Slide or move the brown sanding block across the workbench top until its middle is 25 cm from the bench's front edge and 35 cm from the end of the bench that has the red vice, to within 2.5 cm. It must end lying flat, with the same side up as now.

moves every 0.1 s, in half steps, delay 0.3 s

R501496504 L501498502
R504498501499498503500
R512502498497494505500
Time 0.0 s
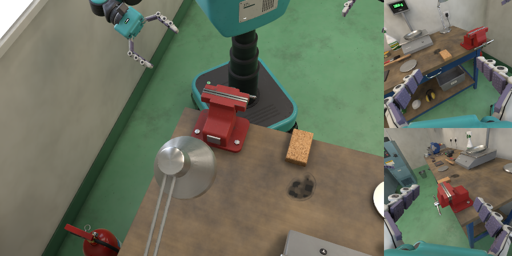C558 R460696444576526441436543437116e453602513 L609701461437530428425502566116e613603542

R527506491494488513500
R543512483491480522500
R559516476487474530500
R572520470486470534500 L501496504
R580520467485468537500
R583520464483466537500
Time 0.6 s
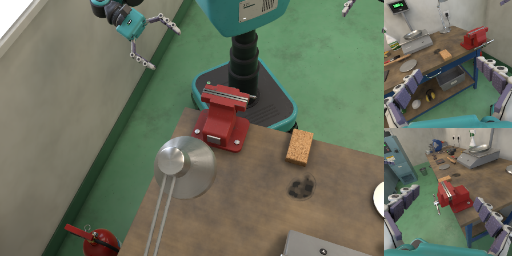C558 R464698442578530445437537432116e456601511 L608701461437530428425502566116e613603542

R585518463483466537500
R587518463483466537500
R588516462483466537500
R590516461484466539500
R590514461484466539500
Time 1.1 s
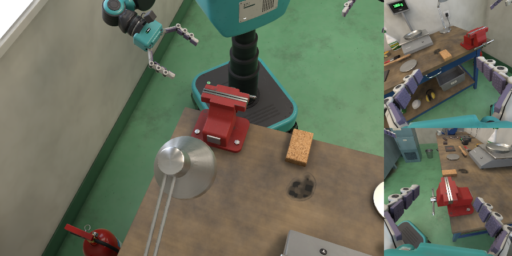C558 R479702434580544458448515416116e466599506 L608701461437530428425502566116e613603542

R592514459484466539500
R592514459483466537500
R592514459483466537500
R592514459483466537500
R592512459483466537500
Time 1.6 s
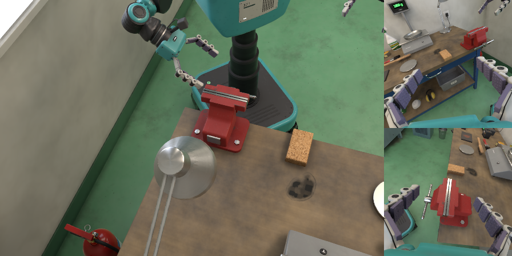C558 R498707426574561472470493405116e477596505 L609701461437530428425502566116e613603543

R592514459483466537500
R590514459481466538500
R587514458481466538500
R585516459481466538500
R583516459483466537500
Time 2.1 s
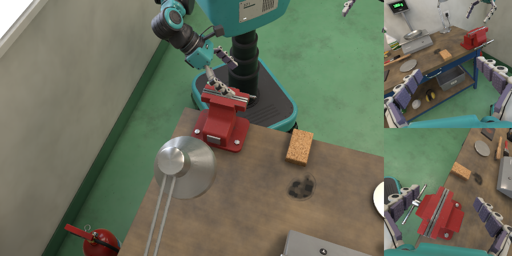C558 R513710418564575480493480402116e488595503 L609701461437530428425502566116e613603543

R583518459483466537500
R582518460483466537500
R578520463483466537500
R575520464483466537500
R571522466483466537500
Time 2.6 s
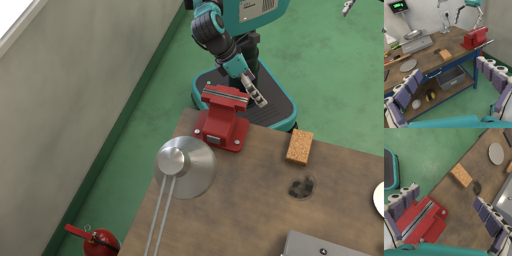C558 R530714410547587484522471407116e497597500 L609701461437530428425502566116e613603543

R569524466483466537500
R565528468483464537500
R562530471481466538500
R556530473481466538500
R551532475481466538500
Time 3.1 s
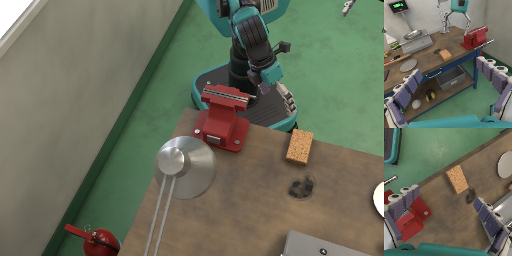C558 R544718403529594483549470418116e507601495 L609701461437530428425502566116e613603543

R545534477483466537500
R541538478483464537500
R536542482483464537500
R530544484483466537500
R525548487483466537500
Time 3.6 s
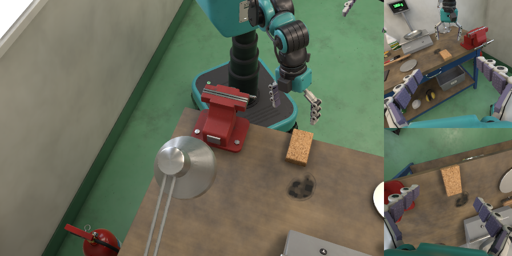C558 R554725397509597476573477435116e517607490 L609701461437530428425502566116e613603543

R518548490485468537500
R513546494486470532500
R507538496488476527500
R502528499492482520500
R500516500494488513500
